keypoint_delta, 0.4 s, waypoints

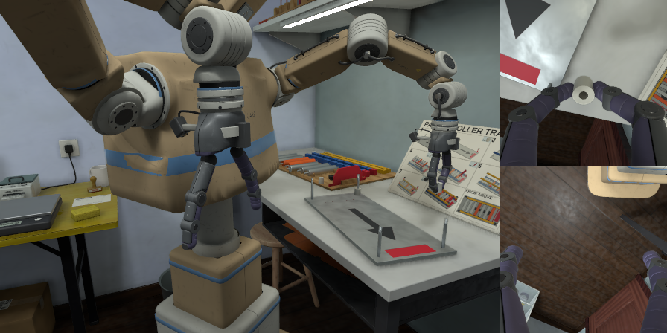R -38 183 443, 0 100 0, 56 0 83, 126, tips 0 -74 146, 0 74 147. L 489 284 861, 1 100 1, 77 -1 63, 15, tips 0 16 145, 0 -16 146. Base. Camera 428, -1 24 97, 100 3 0

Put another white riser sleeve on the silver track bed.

R499500499501500501501500501i500500500 L499499500489501490513501509t500492497i500512495 B526434483
